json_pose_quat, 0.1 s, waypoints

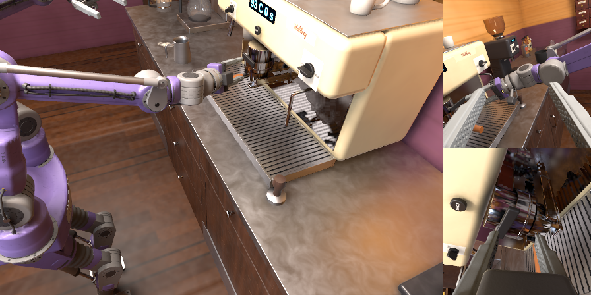R 651 -61 265, 84 50 -20, -4 -32 -95, 44. L 323 123 430, 44 -90 -7, -89 -42 -15, 80. Camera 252 -826 744, 30 66 -69, 92 -40 1
{"right": {"position": [0.651, -0.061, 0.265], "rotation": [0.505, -0.718, 0.294, -0.379], "gripper": 0.044}, "left": {"position": [0.323, 0.123, 0.430], "rotation": [0.318, 0.589, -0.433, 0.604], "gripper": 0.080}}

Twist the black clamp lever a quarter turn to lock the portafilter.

{"right": {"position": [0.658, -0.063, 0.268], "rotation": [0.555, -0.673, 0.323, -0.367]}}
